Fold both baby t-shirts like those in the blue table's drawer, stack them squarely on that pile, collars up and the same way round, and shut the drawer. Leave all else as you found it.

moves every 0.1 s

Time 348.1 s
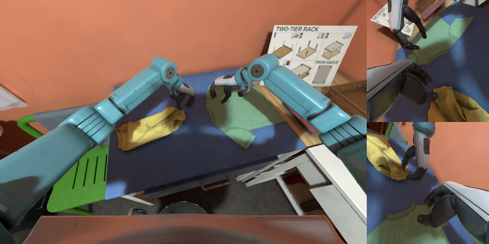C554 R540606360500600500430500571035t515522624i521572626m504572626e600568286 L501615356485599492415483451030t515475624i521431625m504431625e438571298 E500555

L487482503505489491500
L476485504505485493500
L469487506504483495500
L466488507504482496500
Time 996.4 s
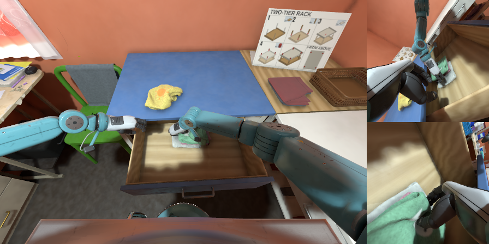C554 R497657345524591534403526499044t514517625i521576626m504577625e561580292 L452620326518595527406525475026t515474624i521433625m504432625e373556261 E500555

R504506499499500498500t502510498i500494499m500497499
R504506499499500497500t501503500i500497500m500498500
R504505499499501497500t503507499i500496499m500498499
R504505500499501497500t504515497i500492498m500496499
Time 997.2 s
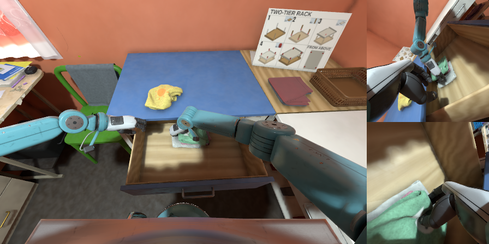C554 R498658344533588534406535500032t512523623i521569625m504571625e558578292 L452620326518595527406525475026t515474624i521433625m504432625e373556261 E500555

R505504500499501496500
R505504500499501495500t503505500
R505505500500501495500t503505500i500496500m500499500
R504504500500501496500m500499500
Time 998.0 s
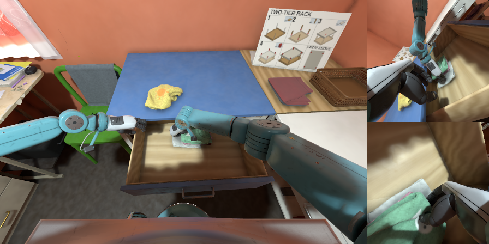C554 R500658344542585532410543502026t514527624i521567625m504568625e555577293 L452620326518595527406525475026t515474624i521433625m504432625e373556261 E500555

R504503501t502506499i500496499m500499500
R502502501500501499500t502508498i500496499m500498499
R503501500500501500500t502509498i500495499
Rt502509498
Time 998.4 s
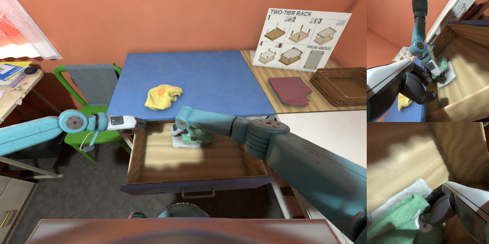C554 R501658344543585531410544503022t515529623i521566625m504566624e555577293 L452620326518595527406525475026t515474624i521433625m504432625e373556261 E500555

R503501500t502509498i500493499m500498500
R503501501t501509498i500492498
R504501501
Rm500499500
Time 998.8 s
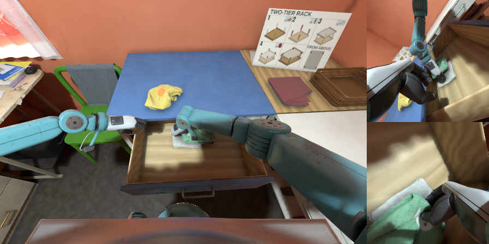C554 R502657344543585531410544503014t514534622i521562624m504564624e555577293 L451620326518595527406525475026t515474624i521433625m504432625e373556261 E500555

R502500500t501502500i499497499
R501500500t501499501i500500501m500500501
R500497500t501500501
R498496500t501502500i500499500m500499500
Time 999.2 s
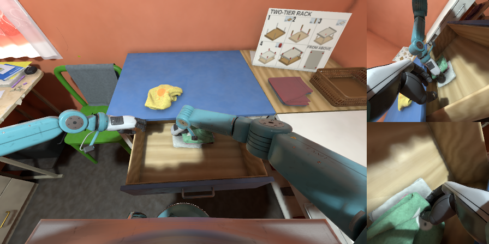C554 R501656344543585531410544503014t515534623i521561625m504564625e556577293 L451620326518595527406525475026t515474624i521433625m504432625e373556261 E500555

R495496500t501504499i500497499m500498499
R492497499t501505499i500496499m500497499
R492498499t501505499
R494499500t501505499i500497500m500498500
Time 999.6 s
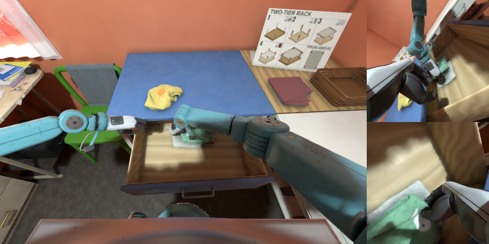C554 R499656344543585531410544503007t515538622i521558624m504562624e554577293 L451620326518595527406525475026t515474624i521433625m504432625e373556261 E500555

Rt501505499i500496500m500498500e496496502
Rt501506499i500496499m500497500
Rt501507498i499495498m500496499
Rt501509497i499493498m500496499
hold
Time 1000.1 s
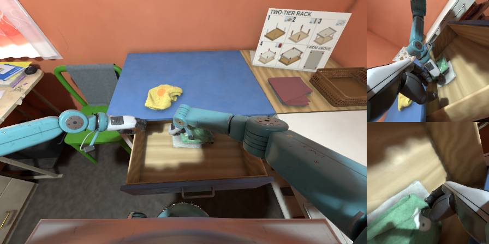C554 R498656344543585531410544503002t516540622i521556624m504558624e553576294 L451620326518595527406525475026t515474624i521433625m504432625e373556261 E500555

Rt501509497
Ri500493497m500497499
Ri500492497
R500498500t501510496
R500496500
R499496500t501506498i499496498m500499500
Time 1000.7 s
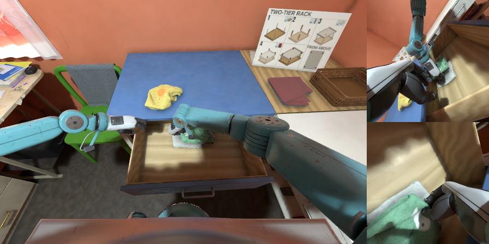C554 R498655344543585531410544503001t516540622i521555624m504557624e554576294 L451620326518595527406525475026t515474624i521433625m504432625e373556261 E500555

Rt500499501i500501500m500502501
R498498500t499489502i500510501m500508501
R498498500t499492502i500505501m500504501
R498498500t500488501i500509501m500507501
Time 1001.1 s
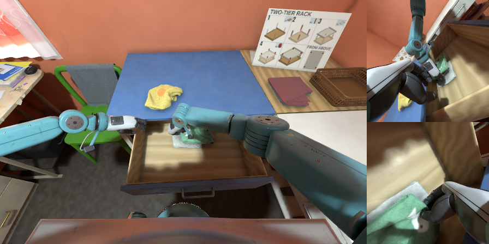C554 R498654344543585531410544503015t515532624i521562625m504563625e553575294 L451620326518595527406525475026t515474624i521433625m504432625e373556261 E500555

R498498500t500497500i500502500m500501500
R495497500t500493500i500506500m500506500
R491495499t500494500i500506500m500506500
R488494498
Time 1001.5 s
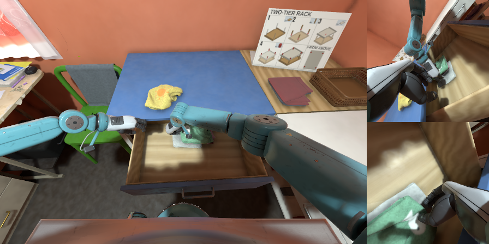C554 R495652344543585531410544503030t515524624i521570625m504569625e552575294 L451620326518595527406525475026t515474624i521433625m504432625e373556261 E500555

R488494497500501500500
R492490495501502502500m500501500
R495484492502504504500
R498481490502506506500
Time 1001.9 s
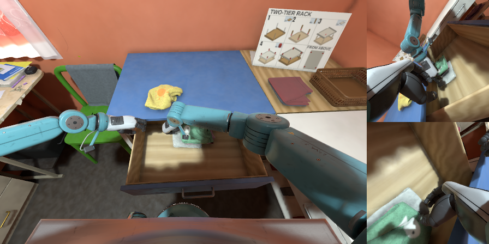C554 R492647341541586531409541508033t515523624i521571625m504571625e553574295 L451620326518595527406525475026t515474624i521433625m504432625e373556261 E500555

R499481489502506506500
R499481490502506506500
R500481490502506506500
R511482490501505508500
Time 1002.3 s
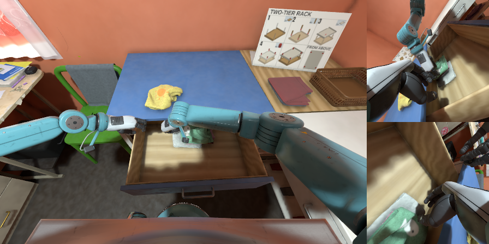C554 R491639337535588530407532517033t515523624i521571625m504571625e561574295 L452620326518595527406525475026t515474624i521433625m504432625e373556261 E500555

R525482489500505511500
R533482489500506513500e555499491
R535482488500506513500
R534482488500505513500
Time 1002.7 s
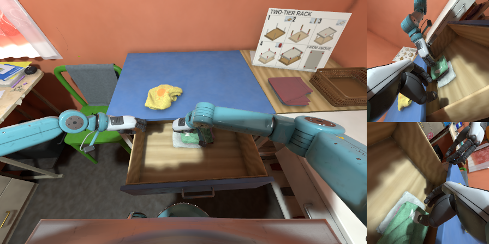C554 R504631332521593529404514525033t515523624i521571625m504571625e582573292 L452620326518595527406525475026t515474624i521433625m504432625e373556261 E500555

R534482488499505512500
R534483489499505512500
R535483489499506512500
R539487490500507511500
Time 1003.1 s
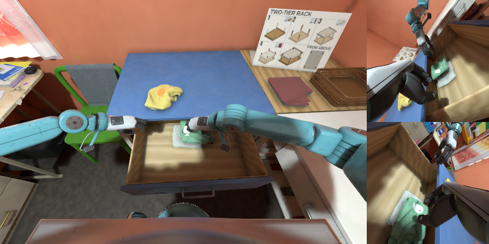C554 R518624327507596527405497532033t515523624i521571625m504571625e602572281 L452620326518595527406525475026t515474624i521433625m504432625e373556261 E500555

R543490493500507509500
R546493494499508507500
R546493494499508506500
R546493494499508506500
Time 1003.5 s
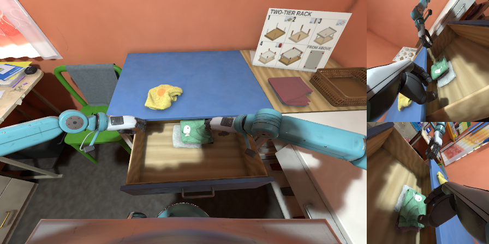C554 R536621324500596527410488542033t515523624i521571625m504571625e618566268 L452620326518595527406525475026t515474624i521433625m504432625e373556261 E500555

R547493494499508507500
R547493494499508507500
R544493494499508507500
R529495496500506504500
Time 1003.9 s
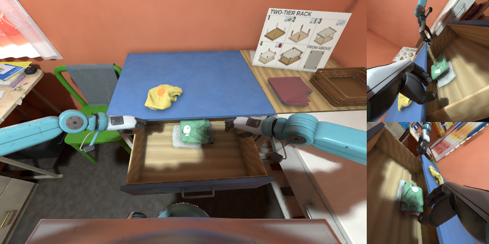C554 R553618322493596526417480552033t515523624i521571625m504571625e629555253 L451620326518595527406525475026t515474624i521433625m504432625e373556261 E500555

hold
hold
hold
hold
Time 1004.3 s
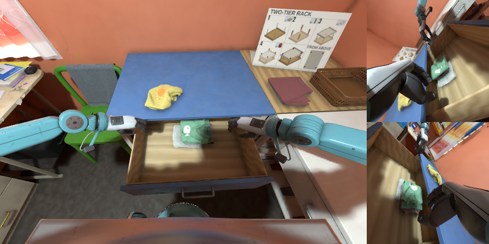C554 R556618321493596526418479553033t515523624i521571625m504571625e630553251 L451620326518595527406525475026t515474624i521433625m504432625e373556261 E500555

R500507503500506502500t500499500
R499513505500512505500
R498517506500514505500
R498516507501515505500
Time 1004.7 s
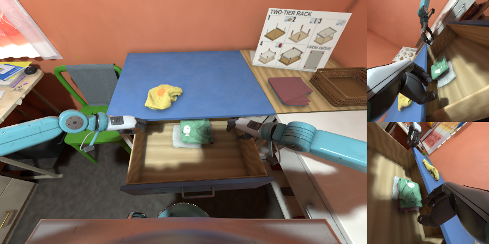C554 R555623324492596528428475565034t515522624i521571625m504571625e629558250 L451620326518595527406525475026t515474624i521433625m504432625e373556261 E500555

R499516507501515505500
R499515507501515505500e491524493
R498515507501515505500e490526493
R498516507502515505500e488528491
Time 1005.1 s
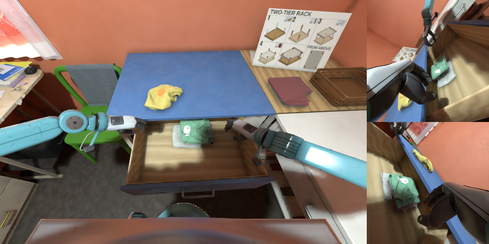C554 R554629327491595531446470579034t515522624i521571625m504571625e625568248 L452620326518595527406525475026t515474624i521433625m504432625e373556261 E500555

R499516507502516505500
R498516508501516505500
R498519511502515504500
R497523516503514503500
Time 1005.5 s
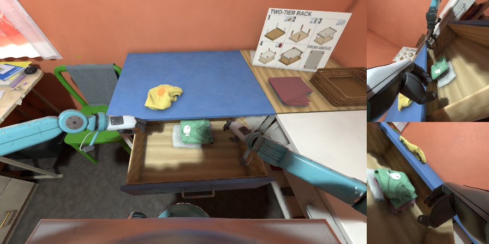C554 R554636331492593535467464587034t515522624i521571625m504571625e618581244 L451620326518595527406525475026t515474624i521433625m504432625e373556261 E500555

R497524518503514502500
R497524519502515502500
R497524519503515502500
R496524519503514502500
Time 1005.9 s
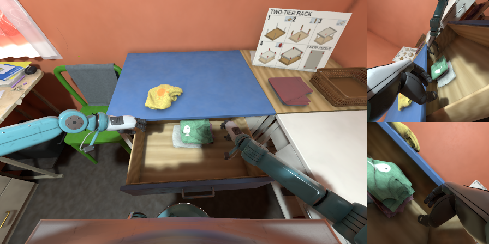C554 R553645338496592539484461591034t515522624i521571625m504571625e604595242 L451620326518595527406525475026t515474624i521433625m504432625e373556261 E500555

R496524519503514502500
R497524519503514502500e460521504
R497523517502510501500
R497522516501505500500
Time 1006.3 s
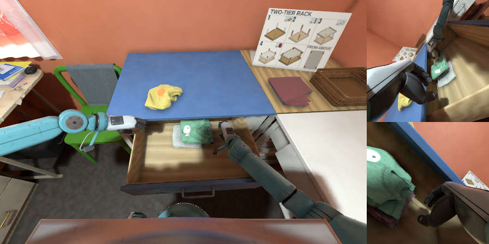C554 R552656347501591542503458591034t515522624i521571625m504571625e589603243 L451620326518595527406525475026t515474624i521433625m504432625e373556261 E500555

R496522515500503500500
R496521514
R494513508
R491505502500501500500
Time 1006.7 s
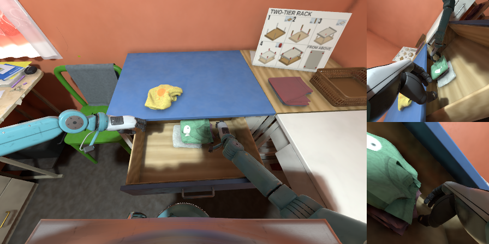C554 R550663351502591542505458591033t514523624i521571625m504571625e580605248 L451620326518595527406525475026t515474624i521433625m504432625e373556261 E500555

R489501498
R489501498
R490501498t502498500
R491501497
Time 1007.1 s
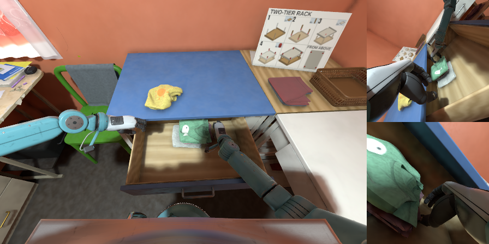C554 R546663350502591542505458591032t514524624i521571625m504571625e577606247 L451620326518595527406525475026t515474624i521433625m504432625e373556261 E500555

R491500497
R491500498t502497501
R491500498
R492501498t501497501
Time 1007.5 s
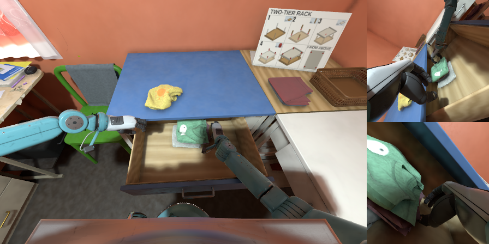C554 R542663349502591542505458591033t515523624i521571625m504571625e575607247 L452620326518595527406525475026t515474624i521433625m504432625e373556261 E500555

R492501497
R492501497
R491501497
R492501498t501496501i500501500
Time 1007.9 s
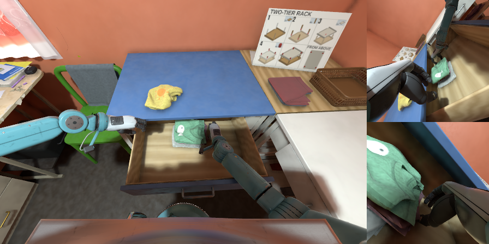C554 R539663349502591542505458590034t516522625i521571625m504571625e573608246 L451620326518595527406525475026t515474624i521433625m504432625e373556261 E500555

R494501498t501497500
hold
hold
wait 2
R497502499500497500500t500499500
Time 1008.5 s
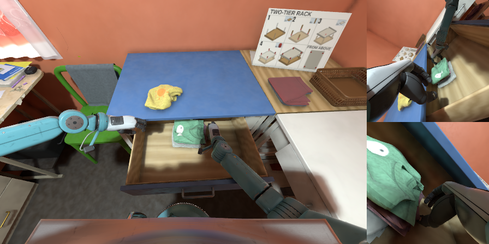C554 R538663349502591542505458590036t516521624i521572625m504571625e572608246 L451620326518595527406525475026t515474624i521433625m504432625e373556261 E500555

R495502499500494500500
R496502499500492499500
R498501500500492500500t500499500i500499500
R496500500500493500500
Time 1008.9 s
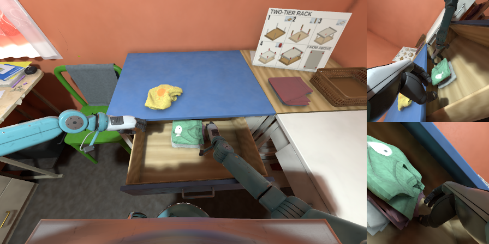C554 R536663348498591542497458591035t515522624i521572625m504571625e575607247 L451620326518595527406525475026t515474624i521433625m504432625e373556261 E500555

R495500500500493500500
R494500500
R493500499
R491500498t500499501e497500502
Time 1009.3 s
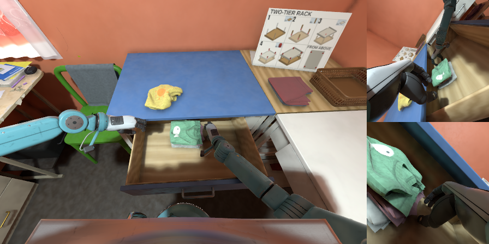C554 R534663348496591542491458590035t515521624i521571625m504571625e576606248 L451620326518595527406525475026t515474624i521433625m504432625e373556261 E500555

R491500498
R492501498t500500501
R491501498
R491501498t501499500
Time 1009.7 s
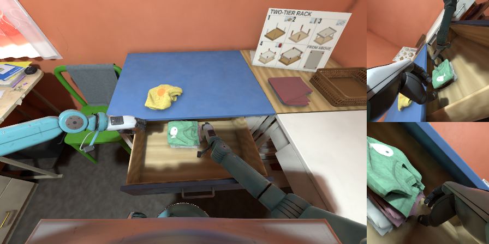C554 R531663347496591542491458590034t514522625i521571625m504571625e575607248 L451620326518595527406525475026t515474624i521433625m504432625e373556261 E500555

R492501498
Ri501500500
hold
R500500500t501498500
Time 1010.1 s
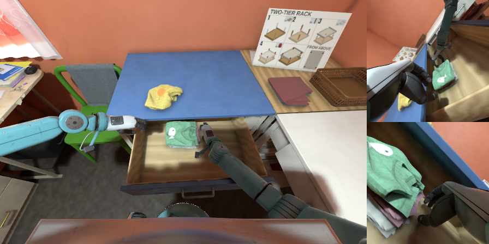C554 R528663347496591542491458590034t515522625i522571626m504571625e573607248 L451620326518595527406525475026t515474624i521433625m504432625e373556261 E500555

hold
Ri500501500
hold
R502500500
R505499499
R508498498i499500500
R509497498
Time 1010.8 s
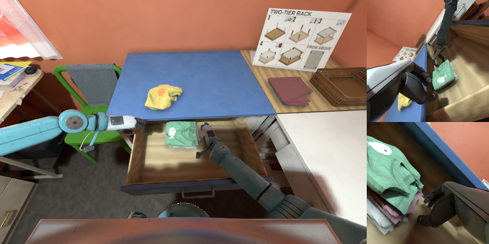C554 R530663346496591542491458590036t516521625i521572626m504571625e575607247 L451620326518595527406525475026t515474624i521433625m504432625e373556261 E500555

R508494496500497499500t500498500i500502500m500504500
R504488492500491496500
R501483488500486494500i500502500
R499481486500485493500
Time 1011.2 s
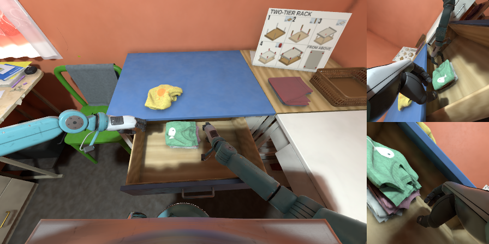C554 R532658343496591542479458588040t515519625i521574626m504575625e584604247 L451620326518595527406525475026t515474624i521433625m504432625e373556261 E500555

R499481485499485493500
R499481486499485494500
R500481486499485494500
R499482486499485494500
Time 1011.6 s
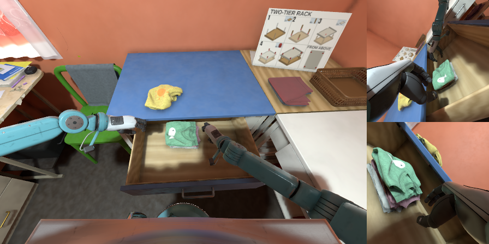C554 R531650337496591540457462582040t515519625i521574626m504575625e597597250 L451620326518595527406525475026t515474624i521433625m504432625e373556261 E500555

R496485489499484493500t500497500i500503500m500503500
R490491495500484493500
R486495499500483493500t500497500
R484497500500483493500
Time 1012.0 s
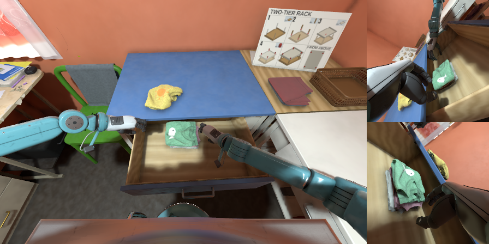C554 R528646334496592539436468570046t515517625i521577626m504578626e603590258 L451620326518595527406525475026t515474624i521433625m504432625e373556261 E500555

R484496501500483493500
R484496501500483493500
R485496501499483493500
R485496500499484492500
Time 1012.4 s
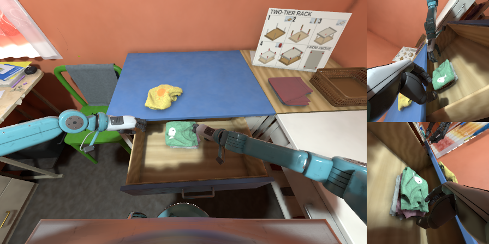C554 R522644334496592539420474554047t515516625i521577626m504578626e603583269 L451620326518595527406525475026t515474624i521433625m504432625e373556261 E500555

R484496500500484492500e493476532
R483496500500483493500e491474532
R484499504499484494500
R483503509499487495500
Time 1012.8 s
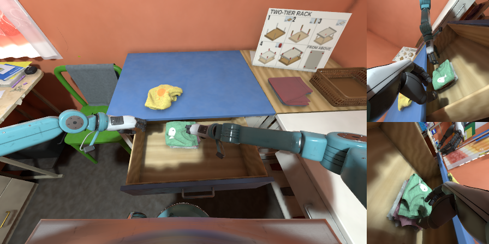C554 R515643335497593537406485531047t515516625i521577626m504578626e599574282 L451620326518595527406525475026t515474624i521433625m504432625e373556261 E500555

R481506512499489495500
R480507513498489496500
R480508514498489496500
R480508514499489496500
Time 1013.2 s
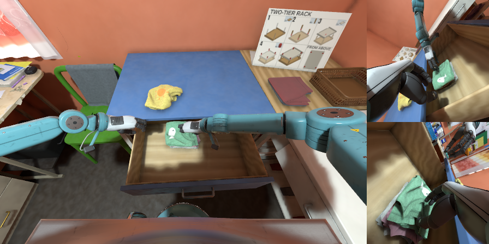C554 R507646340497594535402491516047t515516625i521577626m504578626e587565294 L451620326518595527406525475026t515474624i521433625m504432625e373556261 E500555

R485508511500492497500
R494508507
R499511501
R500512499
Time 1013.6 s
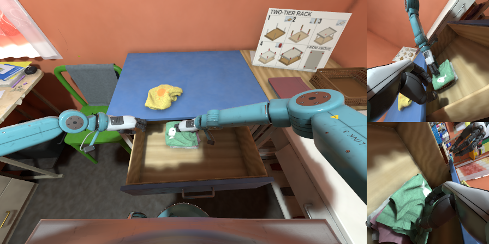C554 R503650343497594535401494509047t515516625i521577626m504578626e577560300 L451620326518595527406525475026t515474624i521433625m504432625e373556261 E500555

R500513499
R500512500
R500509500
R500505500
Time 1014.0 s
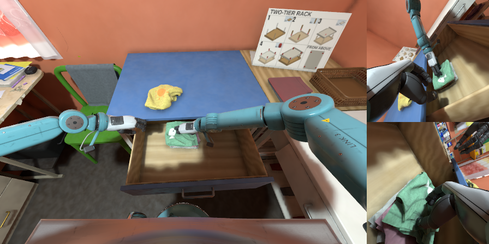C554 R503654343497594535401494509047t515516625i521577625m504578625e575563299 L451620326518595527406525475026t515474624i521433625m504432625e373556261 E500555

hold
hold
R503503500i501501500
R506503500i501502500
R508503500
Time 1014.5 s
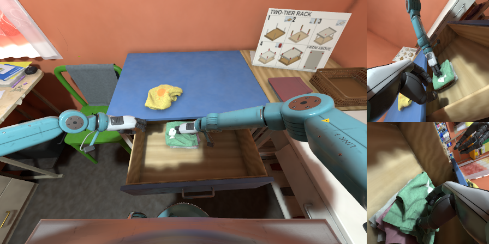C554 R503654343497594535401493508047t515516624i521578625m504578625e575563299 L451620326518595527406525475026t515474624i521433625m504432625e373556261 E500555

R509503500
R509503500i500498500
R509503500i500496500
R509503501i500495500
